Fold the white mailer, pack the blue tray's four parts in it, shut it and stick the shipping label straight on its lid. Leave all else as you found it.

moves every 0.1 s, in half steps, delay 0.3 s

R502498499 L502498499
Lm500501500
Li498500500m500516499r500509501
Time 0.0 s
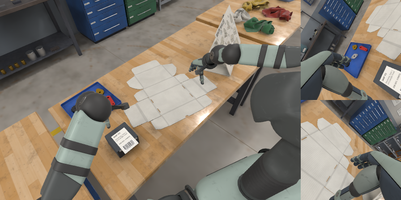C550 R538644405500600500462500593080t513490603i518589604m503590605r489590602e603579342 L444630343500600499537499407081t513510603i518411604m503411605r489410602e442594258

Li497500500m500537488r500536496
Li496500500m501547468r502554473
Li497500500m502536463r502545457
Lm501517472r502522462
Li499500500m501504488r501504480
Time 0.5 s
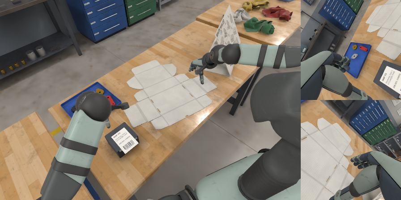C550 R538644405500600500462500593080t513490603i518589604m503590605r489590602e603579342 L444630343500600499537499407074t513510603i516411604m503437600r489433602e442593258

Lm500501494r500501493
Lm500500496r500500496
Rm500499500 Lr500499496
Ri498500500m500484499r500491501
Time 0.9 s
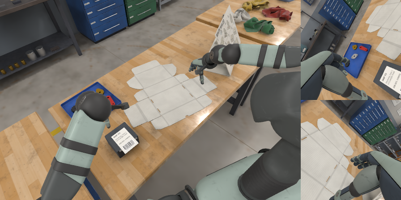C550 R538644405500600500462500593080t513490603i518589604m503590605r489590602e603579342 L444630343500600499537499407061t513511603i513411604m505463566r492467560e442593258

Ri496500500m500463488r500464495 Lr500499499
Ri496500500m501453468r502446473
Ri497500500m502464463r502456456
Rm502483472r502479460
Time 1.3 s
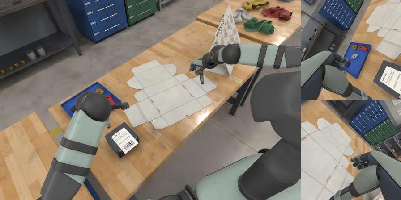C550 R538644405500600500462500593080t513490603i517589604m503580605r489585603e603579342 L444630343500600499537499407061t513511603i513411604m505463563r492466555e442593258

hold
Rm500498494
R504500498m500500496r500500497
R508516489501484502500t500503501i500497501 L507506497500506500500t500496501i500503501
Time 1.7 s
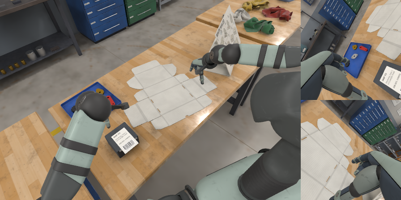C550 R538644405500600500462500593061t513490603i513589604m505537567r491533560e603579342 L444630343500600499537499407061t513511603i513411604m505463562r491466556e442593258

R517538476502458504500t500507501i500493501 L516520497502514499500t500493501i500507501
R523552469503440505500t500509499i500490498 L524530495502520499500t500491499i500510498
R524556466501436506500t500511494i500490493 L529536495501526497500t500490494i500511493
R523558465500436504500t500511489i500491489 L529540495503530496500t500489489i500510489
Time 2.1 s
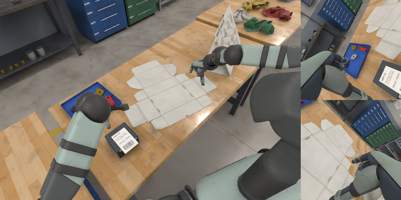C550 R539647403499600500454499589058t513491604i513587604m505537563r491533556e605579342 L445631343500600499534499406058t513509604i513413604m505463562r491466556e441594258

R521560465502436504500t500511488i500491489 L527544496503530496500t500489488i500509489
R521558465503436505500t500507495i500498499 L527544496503530496500t500493496i500502499e473546500
R523556465501436506500t500511498i501489497m500500498r500501498 L527544496503530496500t500489498i501511497m500500498r500500498e474548501
R524556466501436506500t500500498i500499498m499500500r500501500 L529544495501530497500t500500498i500501498m501500500r501500500e479540499
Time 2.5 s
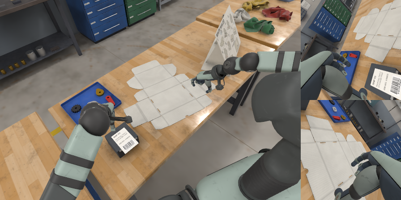C550 R544660396495600500418496556037t513505597i513573597m505537562r491533555e622588347 L451640342502600501514501401036t513495597i513428597m505463562r491466556e436601255

R522556467502438504500t500501499i500498499m499500500 L528544493501532497500t500499499i500501499r501500500e486532498
R522558467502436504500t501510496i501489495m500500499r500500499 L526542494503530496500t500504498i499496498m500500501r500500501
R521558465503436505500t500499499i500501499m501500501r500500501 L524538495503526496500t500501498
R522556467503438505500t500497499 L522534496501522497500
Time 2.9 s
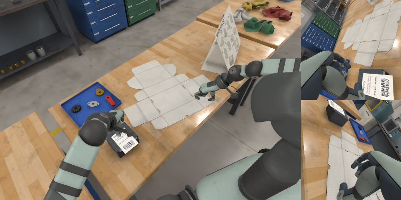C550 R549672389491600498401492511026t513513592i514566593m505537562r491534555e631598351 L457650342505600501490502400026t513487593i513435593m505463562r492466555e431610255

R523552469502440504500m500500501 L518528496501520497500
R516536477502458504500 L512516497501512497500
R506514488501482502500
L503500496500502500500
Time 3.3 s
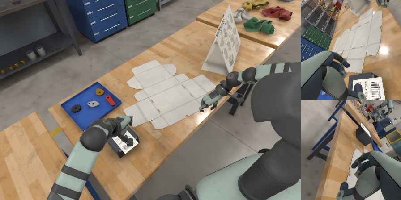C550 R553685382490599495408489463026t513513591i513566592m505537562r491534556e629604357 L462658341507600501471503404029t513489591i513432591m505463562r492466555e429616254

hold
R502500499
hold
B501499500
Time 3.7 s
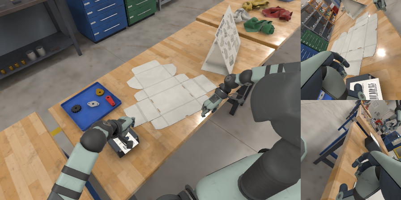C550 R554689380489599494414488451028t513511591i513568592m505537562r491534556e626605360 L463660341508600501467504406029t513489590i513432591m505463562r492466555e428618254

B508496499
B520490497
B533484495
B542480494
B546478494
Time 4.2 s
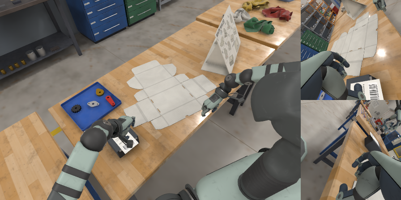C550 R555688381489599495413488451028t513511591i513568592m505537562r491534556e626605361 L464659343508600502467504406029t513489590i513432591m505463562r492466555e429617255

B545478494
B540480494
B532485495
B520491497
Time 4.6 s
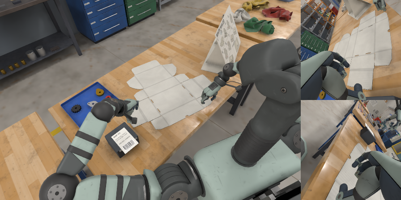C550 R559689404489599494413488453028t513511591i513568592m505537562r491534556e629605379 L467660367508600501465504406029t513489590i513432591m505463562r492466555e430617277

B507496499
hold
hold
hold
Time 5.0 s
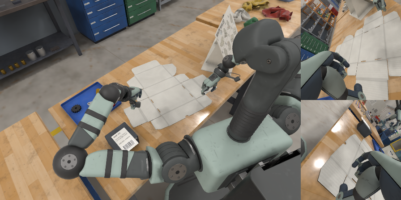C550 R562689417489599494412487454028t513511591i513568592m505537562r491534556e633605393 L469660382508600500464503407029t513489590i513432591m505463562r492466556e431618294

hold
hold
hold
hold
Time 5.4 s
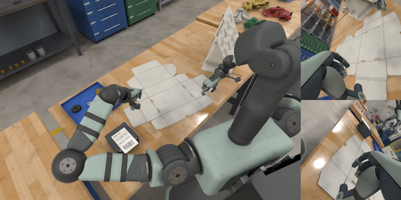C550 R561689416489599495412488454028t513511591i513568592m505537562r491534556e633605393 L469660380508600501464504407029t513489590i513432591m505463562r492466556e431618294

hold
hold
L522520496501524497500
L546542493502548495500
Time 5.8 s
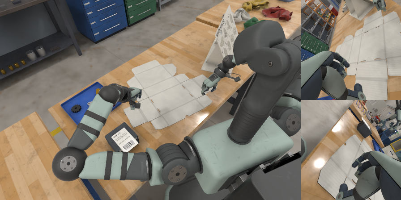C550 R561689416489599495412488454028t513511591i513568592m505537562r491534556e632605394 L469660380508600501464504407029t513489590i513432591m505463562r492466556e431617294

L554554492504558494500
L555558489504558494500
L553570490504556494500
L549584492504552494500
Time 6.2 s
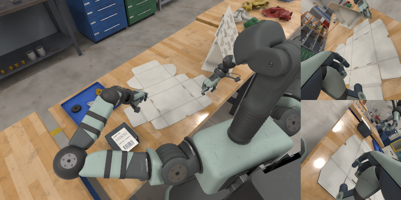C550 R561689416489599495412488454028t513511591i513568592m505537562r491534556e632605394 L476666379511599499443506418029t513489590i513432591m505463562r492466556e431619296

L535582494505536496500
L520568495503520496500
L509538496502510499500
hold
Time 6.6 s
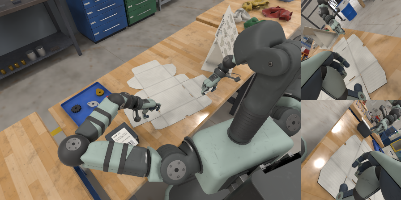C550 R561689416489599495412488454028t513511591i513568592m505537562r491534556e632605394 L487683378515599497416511447029t513489590i513432591m505463562r492466556e430620305

hold
hold
hold
hold
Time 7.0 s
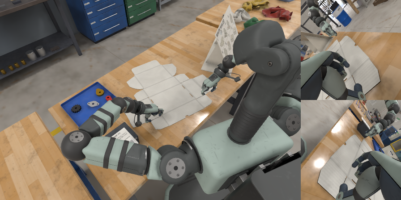C550 R561689416489599495412488454028t513511591i513568592m505537562r491534556e632605394 L488690377516599497412512453029t513489590i513432591m505463562r492466556e430622310

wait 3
R504524500 L501524497
R509550500 L503550496
R510560502 L503558496
R507554501 L503554496
R504536498 L504536498
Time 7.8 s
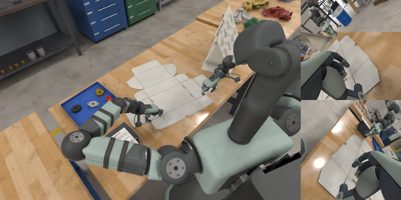C550 R562691416489599495412488454028t513511591i513568592m505537562r491534556e632606394 L488692377515599497413512453029t513489590i513432591m505463562r492466556e430622310

R501518497 L504518498e497514508
R496506495t499500500 L506506499
R492506493 L510504502
R490506494 L512504506
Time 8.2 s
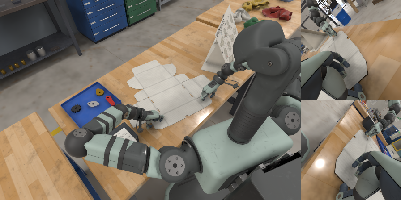C550 R563702417489599494412487454028t513511591i513568592m505537562r491534556e630611398 L489703377516599497413512453029t513489590i513432591m505463562r492466556e430626314

R492506493 L511504504
R498504483498504501500 L505504502500504500500
R504504471497508499500 L502502499502508499500t499500500
R509504463495512498500 L499502498502512499500
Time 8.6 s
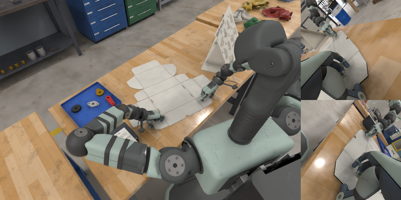C550 R562702416489599495412488454028t513511591i513568592m505537562r491534556e629611399 L491703378515599497412512453029t513489590i513432591m505463562r492466556e430627316

R510504455493514499500 L497502499502514499500
R509504458490514498500t504501500 L498502501504514500500t498499500
R506502466490510498500t504502499 L498502501505512502500
R503500479493506499500t505502499 L499498503t497498500
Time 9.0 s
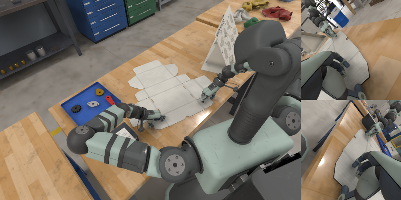C550 R562702412490599495409489459029t510510591i513568592m505537562r491534556e632610397 L491703378515599496410512458030t514490591i513432591m505463562r492466556e431626317

R499494489t504502499 L501492502
R497486493t503502499 L504484500502502499500
R495478494e507496492 L508478498t498497499
R492470493 L511470499
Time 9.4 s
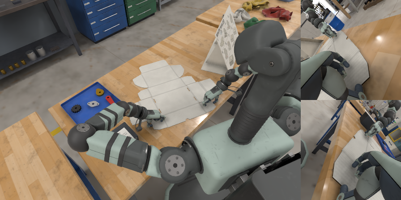C550 R564702406491599491406488467029t512511591i513568592m505537562r491534556e636610395 L490703378513599498407512465030t514490591i513432591m505463562r492466556e431625318

R488464493t499502499 L514464502t499496498
R478460491 L522460505t499495498
R472460487t498503498 L530460508t500495497
R464464486t497505498 L538464510t500494497
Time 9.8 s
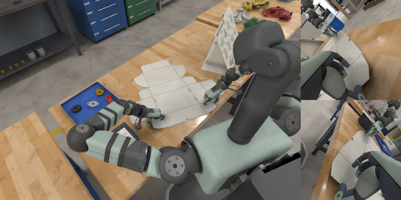C550 R564699405491599490406488468029t516510591i513568592m505537562r491534556e637608393 L490699378513599498407512466031t512491592i513432591m505463562r492466556e431624317

R459470484t497506498 L544472512t500493497
R454482482t496507498 L549484514
R449494482 L552498515
R449516482t496504498 L547516515
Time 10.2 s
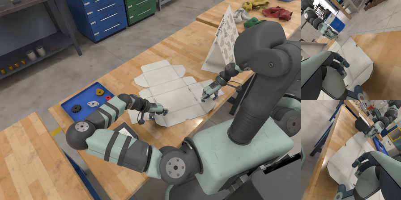C550 R559690404492599491406489468031t516508591i513568592m505537562r491534556e636604391 L495690380513599499407511466031t512491591i513432591m505463562r492466556e433619318

R453534485 L543532515t501502500
R464548491t497496501 L533544513t501506502
R472548493t498492502 L528546511t501509502
R475526490t499495501 L528526507t501506501
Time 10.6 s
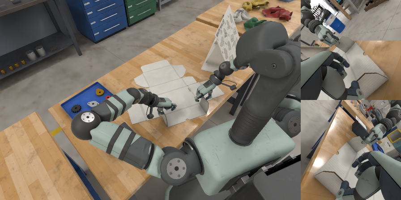C550 R549685400491599491406489467022t514518588i513568592m505537562r491534556e630601392 L505686383513599499406512467021t512481588i513432591m505463562r492466556e436616326

R481524485t499496501r500499500 L525522501t500505501
R483526488t500497500 L521524501
R485526492 L517524503
R490522494t502498500 L513522505m500501499
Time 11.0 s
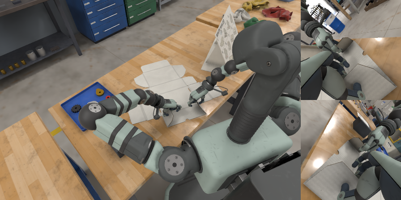C550 R542693398491599490406488467027t511513590i513568592m505537563r491535556e622604398 L512694386513599498407512466028t513488590i513432591m505463563r492466556e439618334

R493516495501500502500t502499500 L510516502
R496512495 L506512499
R496510495t502500500 L506508499t500499499
L506504499
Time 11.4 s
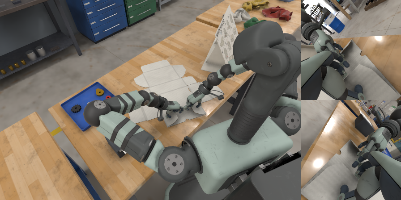C550 R538698396491599490406488467029t511510591i513568592m505537562r491534556e617607401 L516699387513599498407512466031t513491591i513432591m505463562r492466556e441621339

Ri499502499
Ri499503499 Lt500499499
Li500497500
R498498496t502501500i499504500 L502496499
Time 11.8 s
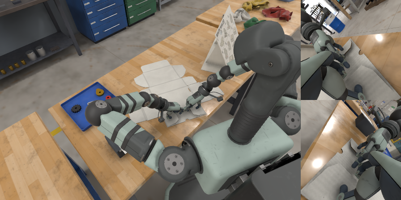C550 R538700396490599490406488467029t512510591i514566592m505537562r491534556e616608402 L516701388514599499407512466029t513490591i513434591m505464562r492466556e441622340

R512470501 L490468494t500499500e491490482
R528434507i499504500e546468471 L474434488i500497500
R545414514i500501500 L456416483i500499500
R551414527503500501500t499501500i500499500 L443414488503500501500i500501500
R538446566511500504500i500498500 L428444526506500504500
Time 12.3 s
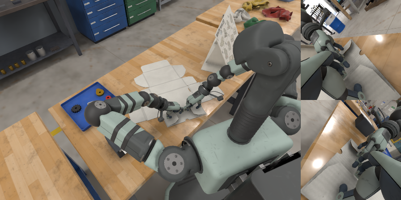C550 R539698397490599490406487467029t514511591i513568591m505537562r491534556e618607400 L515699387514599498407513466029t513489590i513432591m505464562r492466556e440621338

R522482605518500505500t499500500 L418482569512500506500
R508508627521500507500 L415508595516500506500
R502520632524500508500 L416518603517500507500
R502524628526500508500 L420522601517500507500
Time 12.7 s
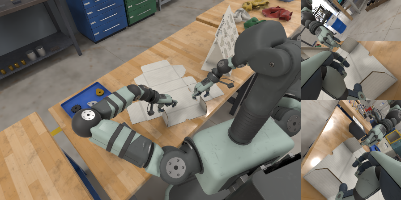C550 R548681405489599494406488467029t514511591i513569591m505537562r491534556e630600392 L503682388513599502407512466028t513489591i513432591m505464562r492466556e437614326

R502522623526500508500 L423520597519500507500e520528555
R500524620524500508500 L425524594519500507500
R499532609521500507500 L431530587517498507500
R499548572515500504500 L453546558512498506500
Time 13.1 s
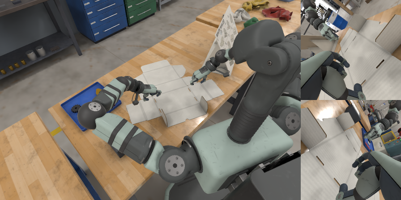C550 R548685435483598511407488465029t513511591i513568591m505537562r491534556e625606398 L484686411508599513406512468028t513489591i513432591m505464562r492466556e440616334

R500558533508502503500 L477558527
R502536508505502502500 L494538505504500500500
R502508499 L499510498
hold
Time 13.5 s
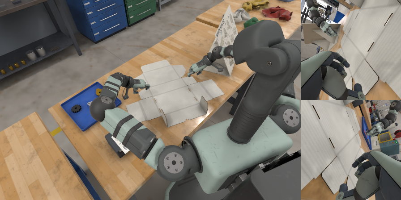C550 R548693458478594525408489463029t513511591i513568591m505537562r491534556e617617405 L469694429504597524406512469028t513489591i513432591m505464562r492466556e445624345

R501498497
hold
hold
R500514496 L504516503
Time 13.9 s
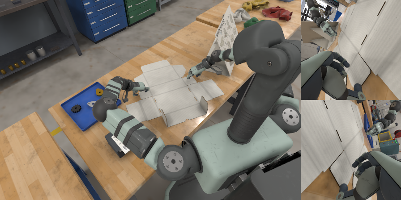C550 R548698459478594527408489463029t513511591i513568591m505537562r491534556e616621407 L468699430504596526405512470028t513489591i513432591m505464562r492466556e445627346

R502526495500502500500 L507530505500502500500
R501524497 L506528504
R498514496 L504516500
R495506494 L506506499
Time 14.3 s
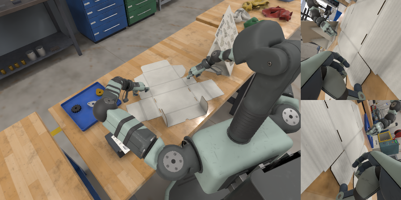C550 R548699459478594527408489463029t513511591i513568591m505537562r491534556e616621407 L469700431504596526406512470028t513489591i513432591m505464562r492466556e445628347

R489506492 L512504501t500501500
R488506494 L512504503
R488504494 L510504502
R493500495 L507498501
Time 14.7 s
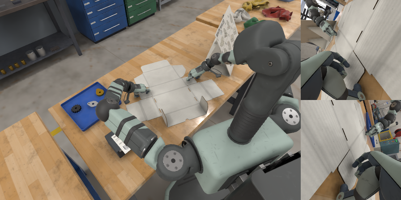C550 R548702459478594528407489464028t512511591i513568591m505537562r491534556e615623407 L470704431504596526405512470028t512488590i513432591m505464562r492466556e446630349

R496494495 L506492499t501500500
R496486495 L506484499
R496476495 L506476499
R492468493t500502499 L511470499
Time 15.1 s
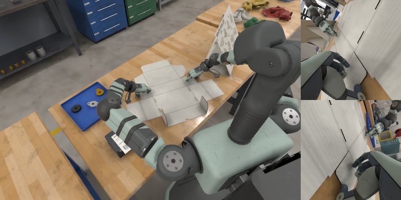C550 R546702458478594527407489464029t512510591i513568591m505537562r491534556e614623408 L471704432504597526405512470029t513490591i513432591m505464562r492466556e447630350

R487464491 L515464499t500498499
R480462490t500503499e496488497 L521460503
R472460487 L529460506t500497499
R464462486t500504498 L537464509t499496499
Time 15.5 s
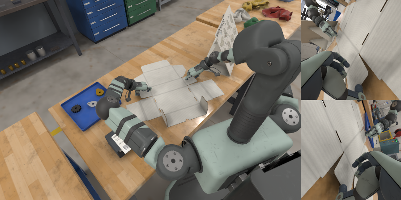C550 R545698458478594527407489464030t514509591i513568591m505537562r491534556e615620407 L472700432504597526405512470031t514491591i513432591m505464562r492466556e447628349

R458470482 L544472512
R451482481t500504498 L549482514t500496499
R447494481 L554494516t500496499e519504522
R450516484 L551516518e518516524
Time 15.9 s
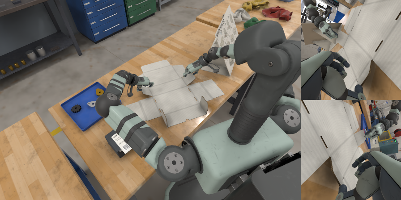C550 R541689457478594528407489464030t513509591i513568591m505537562r491534556e614615405 L476691434504596526405512470030t513491591i513432591m505464562r492466556e448623349

R455534484 L545534516e519522526
R465548488t502497501 L535548512497500499500t502502501e515528522
R474558492t504494502 L525558510t503506502e512532521
R476550496t504492502 L523544511t503507502e510526517
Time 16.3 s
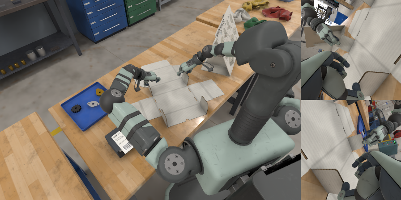C550 R531684453478593528408489464024t511516589i513568591m505537562r491534556e608613405 L487686437504596527405512471024t512485589i513432591m505464562r492466556e452621353

R477520489t502495501 L527520505t501504501e511516514
R483520484 L523522498e511518514
R486524489t501498500 L518522500t501502500e507520510
R487520495 L513518505
